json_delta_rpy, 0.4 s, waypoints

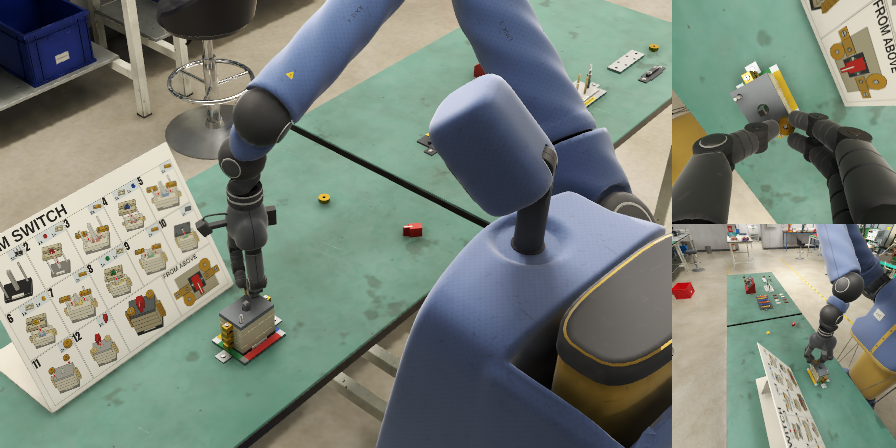R 554 72 108, 0 1 -100, 90 -45 0, 9, tips 0 -17 176, 15 14 177, -15 15 178. Base. Camera -477 835 1236, 57 -54 -62, -69 -73 0

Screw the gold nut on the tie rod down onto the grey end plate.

{"arm": {"position": {"x": 0.9, "y": 1.4, "z": -1.2}, "rotation": {"roll": -0.5, "pitch": 0.2, "yaw": -46.0}, "grip": 0.00, "thumb": {"thumb_x": 0.0, "thumb_y": 5.0, "thumb_z": -2.0}, "index": {"index_x": 0.0, "index_y": -3.0, "index_z": -1.0}, "middle": {"middle_x": 0.0, "middle_y": -3.2, "middle_z": -0.9}}}
